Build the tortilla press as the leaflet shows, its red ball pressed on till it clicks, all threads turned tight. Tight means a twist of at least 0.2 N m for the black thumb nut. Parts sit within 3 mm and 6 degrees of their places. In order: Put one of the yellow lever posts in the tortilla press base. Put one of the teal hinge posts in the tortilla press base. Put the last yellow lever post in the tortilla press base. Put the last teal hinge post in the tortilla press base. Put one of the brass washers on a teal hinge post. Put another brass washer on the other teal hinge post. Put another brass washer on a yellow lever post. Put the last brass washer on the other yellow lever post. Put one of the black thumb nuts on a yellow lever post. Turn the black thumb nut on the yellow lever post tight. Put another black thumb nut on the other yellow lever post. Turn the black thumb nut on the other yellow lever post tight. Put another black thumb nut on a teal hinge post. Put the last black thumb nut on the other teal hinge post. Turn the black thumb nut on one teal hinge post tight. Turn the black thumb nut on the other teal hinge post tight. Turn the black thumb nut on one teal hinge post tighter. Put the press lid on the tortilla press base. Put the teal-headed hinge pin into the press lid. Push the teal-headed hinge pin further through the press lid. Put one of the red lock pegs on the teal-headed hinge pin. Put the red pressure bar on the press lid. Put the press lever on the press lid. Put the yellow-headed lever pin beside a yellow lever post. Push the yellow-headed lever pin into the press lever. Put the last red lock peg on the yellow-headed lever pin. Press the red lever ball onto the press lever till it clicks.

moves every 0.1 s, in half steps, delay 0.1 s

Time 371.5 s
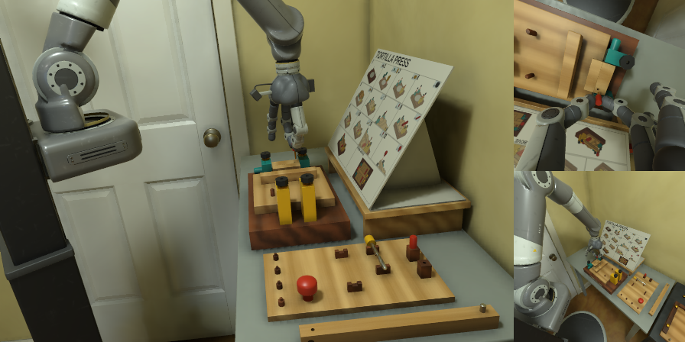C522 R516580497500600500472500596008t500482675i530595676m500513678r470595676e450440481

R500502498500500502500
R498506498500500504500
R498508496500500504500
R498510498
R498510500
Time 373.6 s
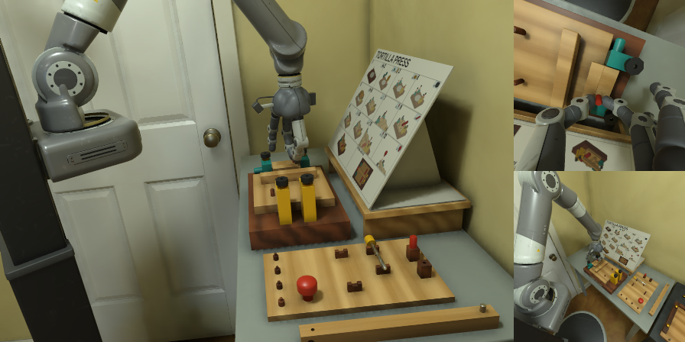C522 R516588497498600501472499596008t500482675i530595676m500513678r470595676e455444482

R500496500t500498500m500501500
R500494500t500497500m500503500e496498504
R500482502t500497500m500504500e488492503
R505468510t500492500i500508496m500510500r500509496e482488499
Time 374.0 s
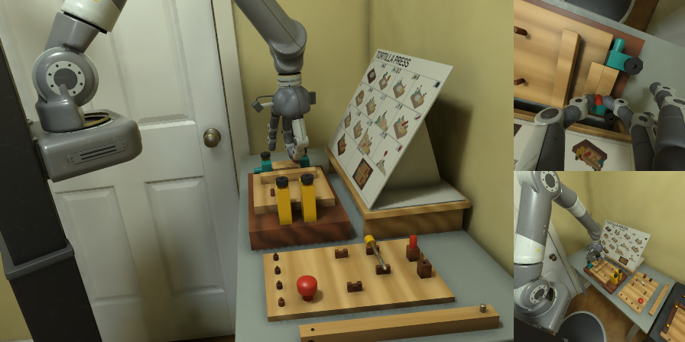C522 R516587497498600501472499596013t500479676i530595676m500516678r470595676e454443482

R517464535501496494500t500484500i500519490m500517500r500517491e483490507
R530470566503494490500t500477500i500520488m500523500r500517490e488496519
R534486594505494488500t500473500i500517489m500527500r500516489e497508532
R531502608505494488500t500471500i500511491m500528500r500515489
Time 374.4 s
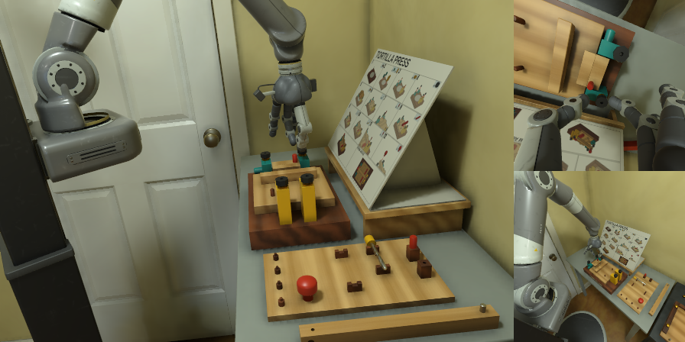C522 R521580507503600502469499595048t500463676i530613667m500534678r470610668e451442486

R517514613503494490500t500470500i500509492m500528500
R504522616503494492500t500472500m500528500r500507494
R498526617503496492500t500469499i500505496m500528499
R499526614501496492500t500474499i500508493m500525499
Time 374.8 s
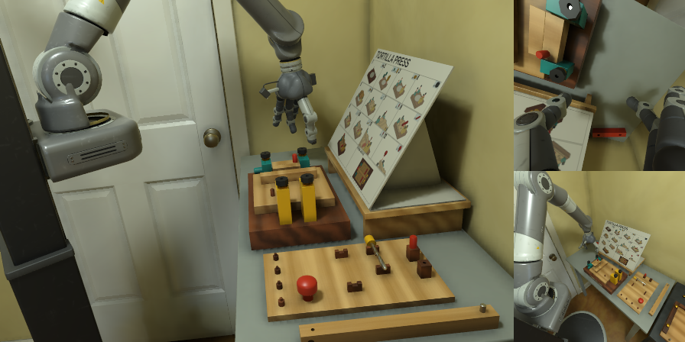C522 R524583532510599505465499594115t500430677i530618662m500569679r470623658e453448498

R519528609501496494500t500483499i500505496
R544530599503498494500i500504497r500501499
R578530572503498494500t500497500
R602526544503496494500
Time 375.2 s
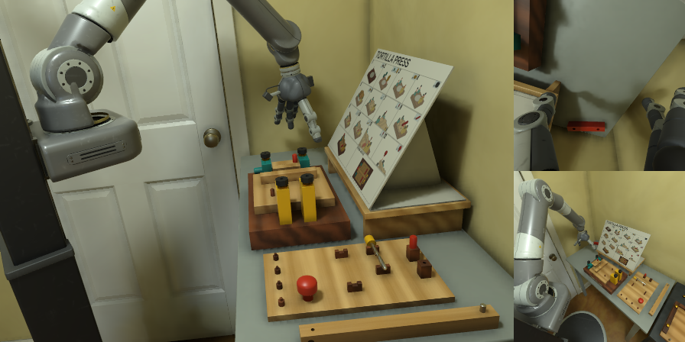C522 R529589553514599506464500593152t500410676i530624658m500589678r470624657e456457508

R614522519e559578509
R617518506504498496500e558582503
R614516501
R608516499502498496500
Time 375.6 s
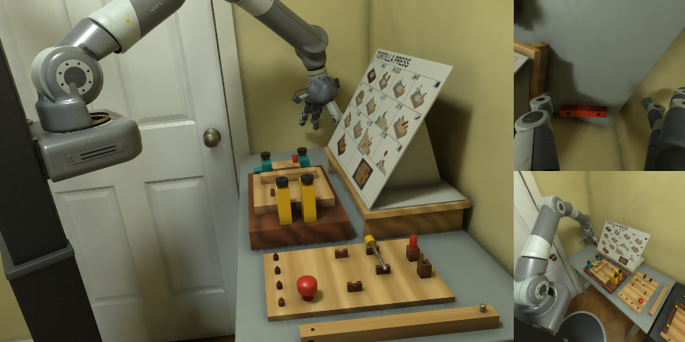C522 R555594560516598507461500592152t500408676i530624658m500589678r470624657e471480512

R594518498
R576520500502500496500
R560522499
R534530499
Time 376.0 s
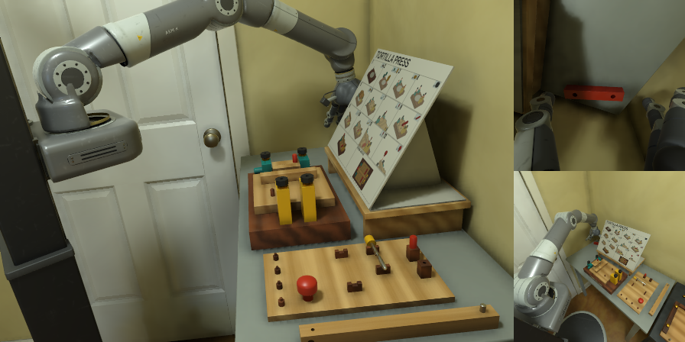C522 R573598560518598507461500592152t500408676i530624658m500589678r470624657e479496511

R512534497
R502518498
hold
R500498500
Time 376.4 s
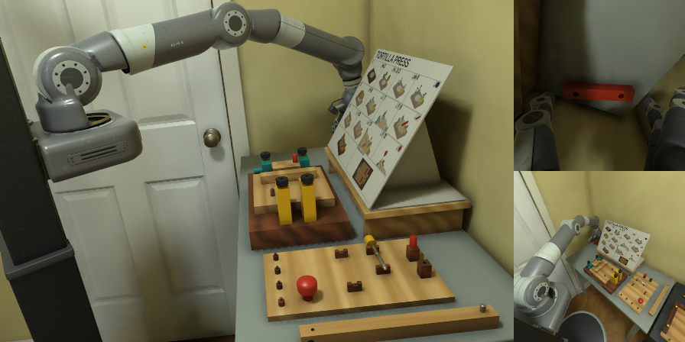C522 R577603560519598508461500592152t500408676i530624658m500589678r470625657e481506510

hold
hold
hold
hold
R500512500t500505500m500495500
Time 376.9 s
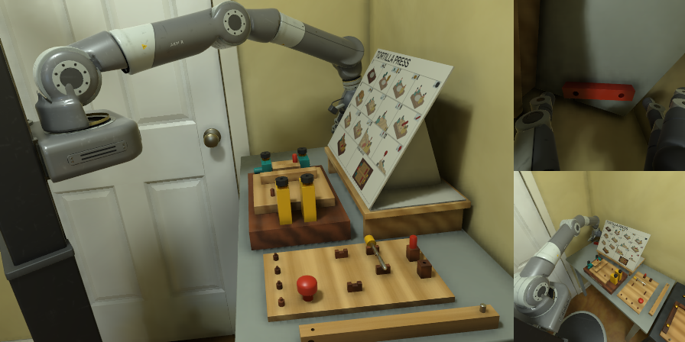C522 R577603560519598508461500592152t500408676i530624658m500589678r470625657e481505510

R500526498
R500532498m500495500
R500528500t500504500m500495500
R500516500t500504500m500495500
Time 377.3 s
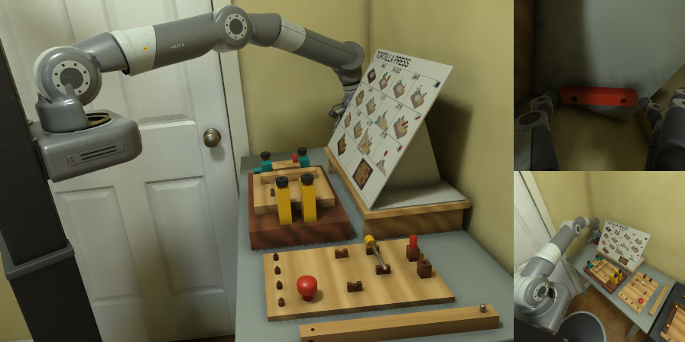C522 R577609560519598508461500592147t500413676i530624658m500584678r470625657e482509510

Rm500495500
R500500500t500503500m500496500
Rt500503500m500496500
Rt500501500m500497501
Rt500506502i500498501m500487503r500497503
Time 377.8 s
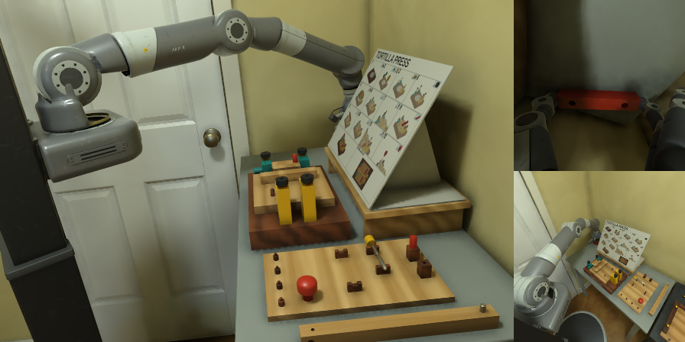C522 R577610560519598508461500592137t500417676i530624658m500578678r470625657e482510510

Rt500513503i500494505m500478503r500494505
Rt500516504i500491507m500475503r500493506
Rt500517503i500493506m500475502r500492506
Rt500517503i500495504r500492506
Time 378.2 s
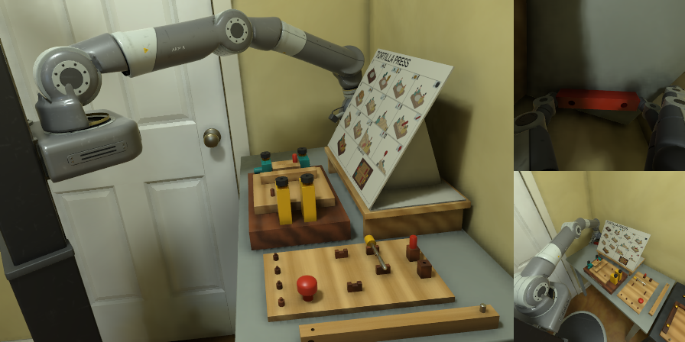C522 R577610560519598508461500592134t500418677i530612668m500576679r470618662e482510510

Ri500497502r500492506
Rr500492505
R500498500i500498501m500474502r500492505
R498482500r500492505
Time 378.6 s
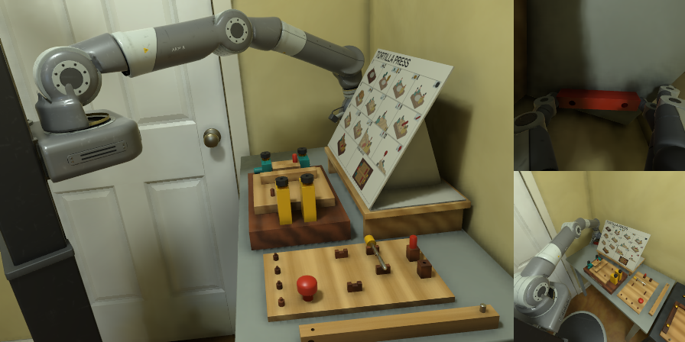C522 R577610560519598508461500592134t500419677i530607671m500576679r470609668e482510510

R492464501500504500500r500492505
R470446500500520500500i500503498r500492504
R444440501500538500500r500492504
R422438500500550500500
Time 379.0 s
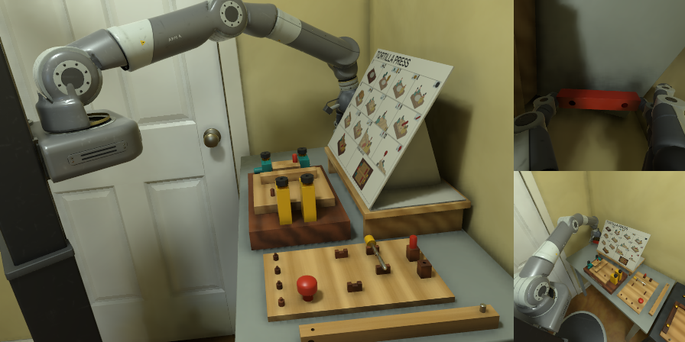C522 R571600560520598506475500597134t500419676i530604673m500576679r470599674e476494513

R407440498500558500500
R405444488498560500500
R408446474498558502500
R417452449498550502500e427424512
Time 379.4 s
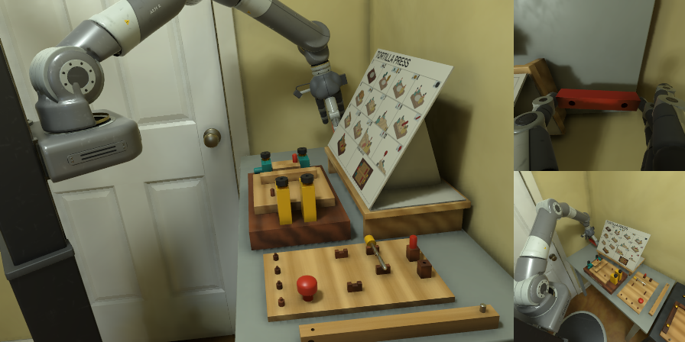C522 R550587557521598497519499598134t500418676i530604673m500576679r470596676e459472519

R430460428498540502500
R443468412498530502500
R452474402498522502500
R457478397498518502500
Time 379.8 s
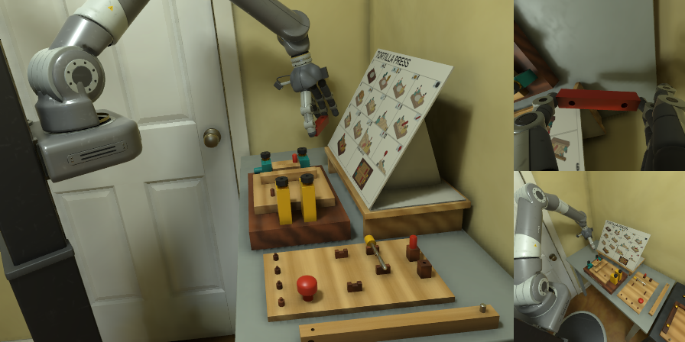C522 R536580539519598492543499590134t500418676i530604673m500576679r470596676e448456514

R459480397498518502500
R457480397498518502500
R459478397498516502500
R460478399498516502500
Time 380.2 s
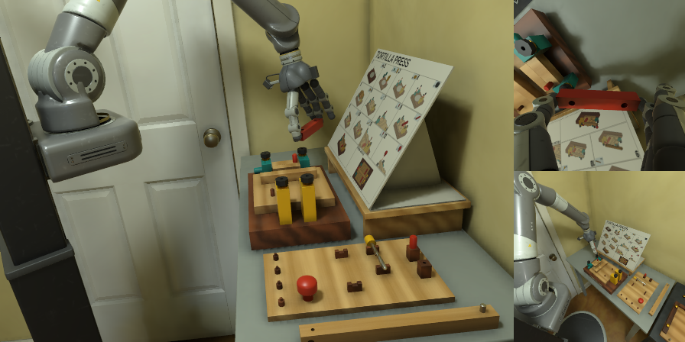C522 R527575516518598490554499584134t500418676i530604673m500576679r470596676e441444504

R459480397498518502500
R461486397498524500500e475470470
R465492395498532500500e480478478
R469502396498542502500
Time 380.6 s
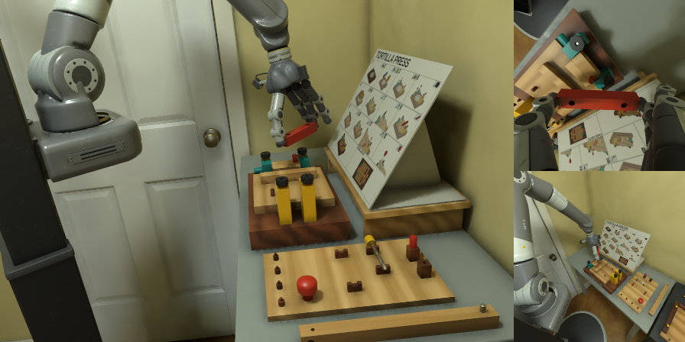C522 R518572493516598487569499573134t500418676i530604673m500576679r470596676e435437496

R473514396498554502500
R479524395498562500500
R483530397498568500500
R488532405500568500500
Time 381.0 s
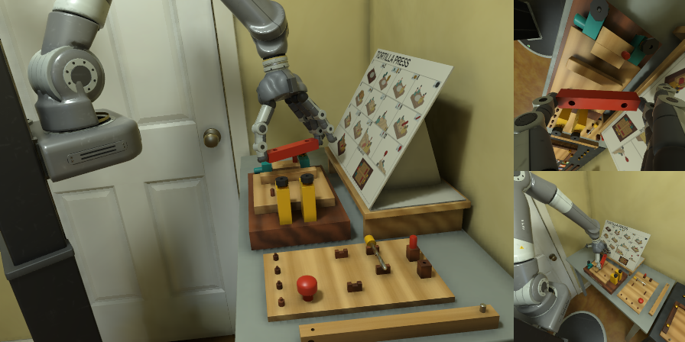C522 R513576473509598482591499541134t500418676i530604673m500576679r470596676e437437495

R489534415500564502500
R491536443500542502500
R496536476498516500500
R500522496
